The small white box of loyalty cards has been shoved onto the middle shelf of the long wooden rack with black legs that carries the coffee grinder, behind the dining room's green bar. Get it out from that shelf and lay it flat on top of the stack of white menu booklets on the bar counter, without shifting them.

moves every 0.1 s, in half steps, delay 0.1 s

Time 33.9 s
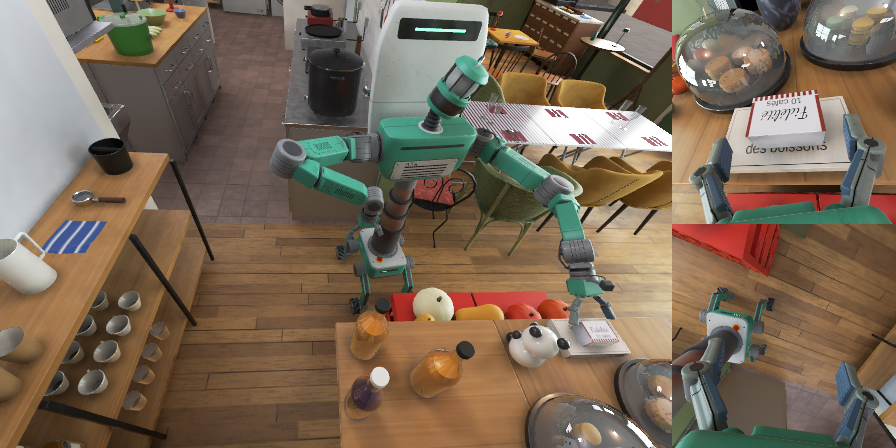C549 R549734440500600501402500478116e472647449 L714695341515553417402501482116e733673467

L486452597
L485452595
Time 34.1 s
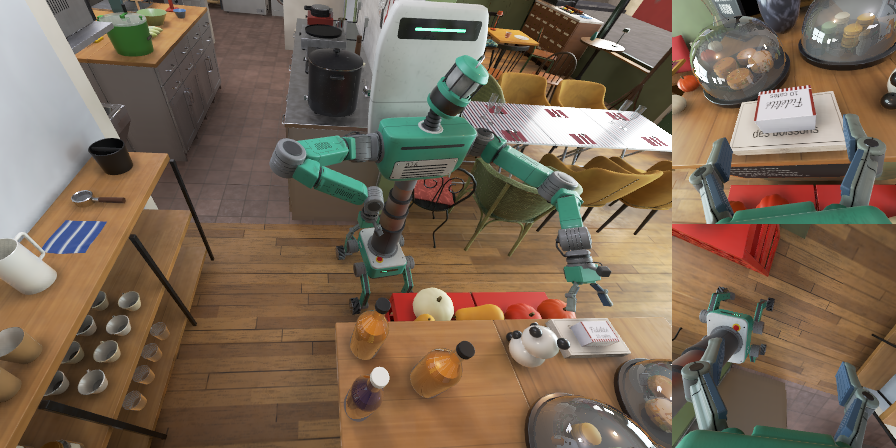C549 R549734440500600501402500479116e472647449 L712690350515553417402501482116e740672472

L486458586
L488468566
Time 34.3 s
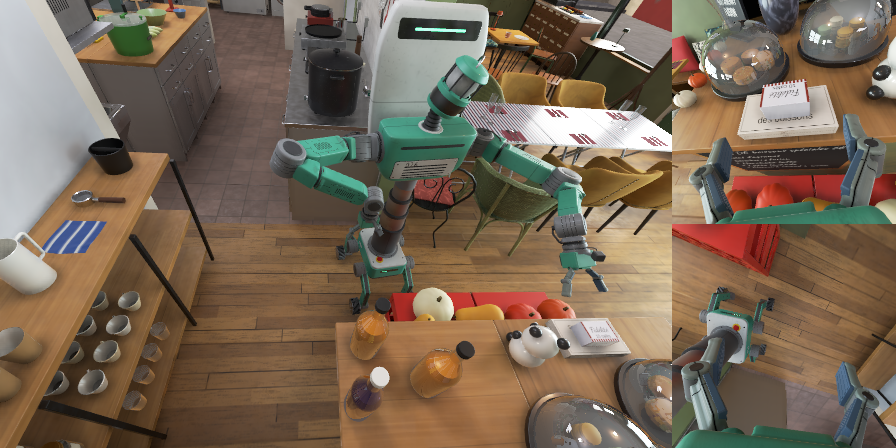C549 R550734440500600501402500479116e472647449 L711686359515553416402501482115e745670477

L492478544
L497488523
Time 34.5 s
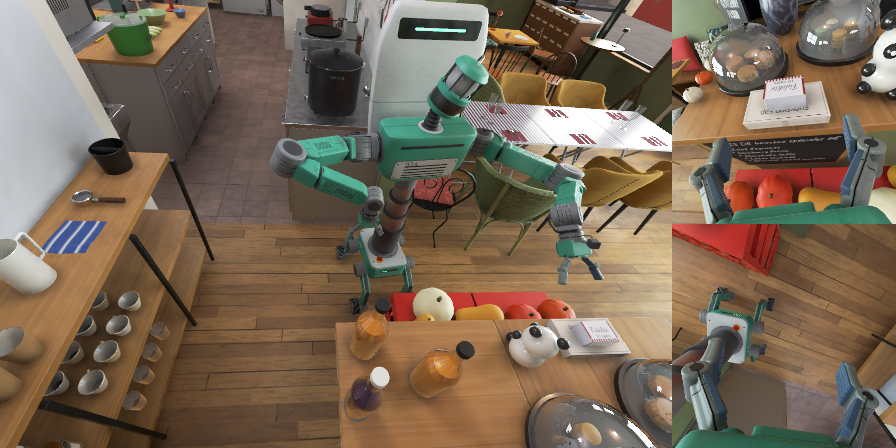C549 R550734440500600501402500479116e472647449 L710682367515553416402501482115e748669481

hold
hold
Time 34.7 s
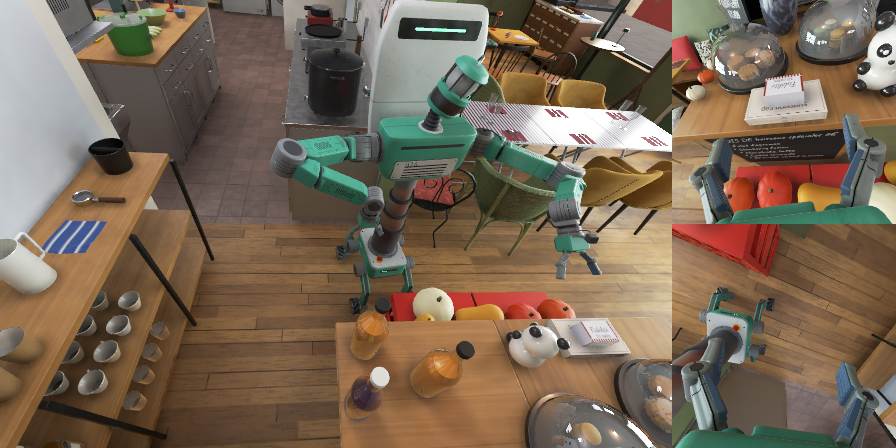C549 R550734440500600501402500479116e472647449 L709681369515553417402501482115e749668482

hold
hold
